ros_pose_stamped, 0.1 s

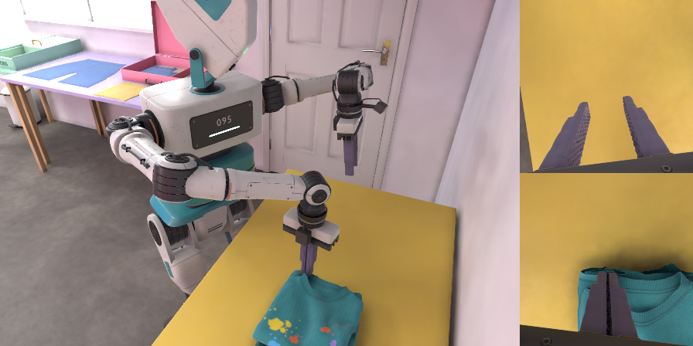R 496 11 75, 0 0 -100, 96 29 0, 2. L 374 294 222, 12 7 -99, 50 -87 -1, 46. Base. Camera 967 -491 811, -67 50 -54, 61 80 -1
right_pose: {position: {x: 0.4958, y: 0.0107, z: 0.0754}, orientation: {x: 0.596, y: 0.803, z: -0.001, w: 0.001}}
right_gripper: {position: 0.0019}
left_pose: {position: {x: 0.3742, y: 0.2943, z: 0.2218}, orientation: {x: -0.963, y: -0.259, z: -0.066, w: 0.021}}
left_gripper: {position: 0.0463}
base: {forward: 0.0000, left: 0.0000, turn_left: 0.000}

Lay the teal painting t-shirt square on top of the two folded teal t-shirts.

right_pose: {position: {x: 0.4958, y: 0.0106, z: 0.0755}, orientation: {x: 0.596, y: 0.803, z: -0.001, w: 0.000}}
right_gripper: {position: 0.0169}
base: {forward: 0.0000, left: 0.0001, turn_left: 0.000}
